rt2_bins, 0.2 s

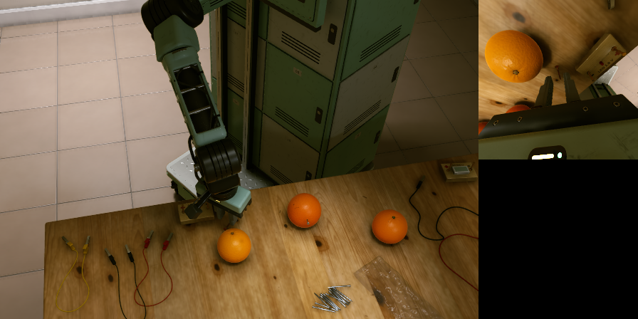R 613 405 45, -14 -3 -99, 27 -96 0, 22. Camera 1112 945 1065, -47 -47 -75, -72 69 1

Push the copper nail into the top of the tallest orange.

0 126 127 115 128 128 128 204
